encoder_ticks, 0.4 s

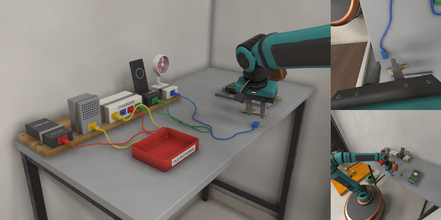R joints 38 -20 126 -21 61 58, 360 -324 49, 1 -41 -91, 100 3 0, 30. Camera 131 576 431, 49 -78 -39, -85 -53 0
2483,1815,3476,1810,2738,2711,30

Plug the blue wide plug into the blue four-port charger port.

2487,1821,3497,1806,2712,2717,30
